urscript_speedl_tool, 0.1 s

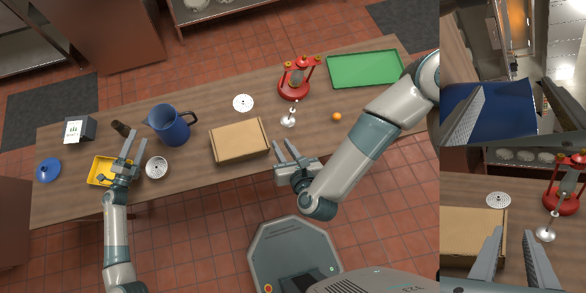R 133 692 237, -16 58 80, 98 4 17, 30. L -415 763 313, 25 0 97, 0 -100 0, 86. Base. Camera 911, -10 94 32, 99 11 0

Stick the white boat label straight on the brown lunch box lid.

speedl(in_tool([0.005, 0.009, -0.006, 0.00, 0.00, 0.00]), a=5) # right
rq_move(195) # right
speedl(in_tool([-0.010, 0.009, -0.001, 0.00, 0.00, 0.00]), a=5) # left
rq_move(83) # left
set_base([0.047, 0.039, 0.05])
